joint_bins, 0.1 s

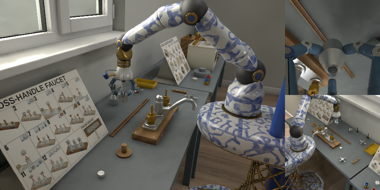R joints -34 45 -38 88 32 56 49, 580 76 114, 2 0 -100, 46 -89 1, 43, tips 0 -29 133, 26 14 133, -26 14 132. Torso joints 477. Base. Camera 127 1008 556, 33 -86 -38, -93 -37 5

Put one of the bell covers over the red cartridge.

118 115 126 144 121 124 127 51 128 128 128 128 128 128 128 128 128 128 128 128 128
